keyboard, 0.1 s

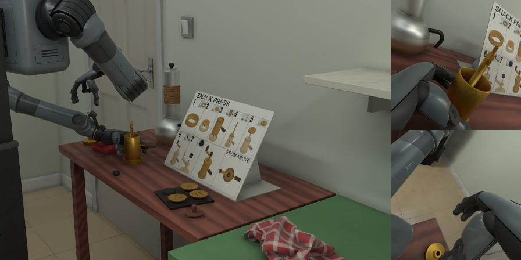R -431 423 1975, -3 100 4, -94 -4 34, 77, tips 17 0 124, 28 94 125, 6 94 125, -13 40 66. L -233 574 1796, 54 47 -70, -79 0 -61, 90, tips 17 6 124, 28 -100 125, 6 -100 125, -13 -41 66. Base. Camera 616, 0 27 96, 100 0 0

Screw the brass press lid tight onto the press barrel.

R> d1 f21 w10 q1 z8 L> x1
